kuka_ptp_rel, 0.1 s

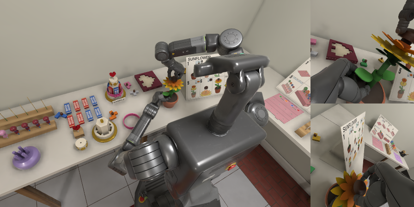R joints 120 15 -120 88 -71 107 -16, 463 -164 238, 0 0 -100, -23 -97 0, 21, tips 15 22 124, 16 72 125, 6 44 64, -10 41 57, -21 41 52. L joints 26 13 -51 99 17 -32 83, 464 -142 79, 4 -90 -43, -100 -3 -3, 2, tips 19 -34 123, 18 -59 124, 7 -43 74, -10 -41 65, -21 -40 59. Torso joints 301. Base. Camera -138 312 886, 55 -34 -76, -43 -90 8

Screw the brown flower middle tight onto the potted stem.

R: PTP_REL {A1 -1.03, A2 -0.29, A3 -0.11, A4 -3.68, A5 3.88, A6 1.22, A7 6.00}
R: GRIP(6.6)
L: GRIP(6.7)
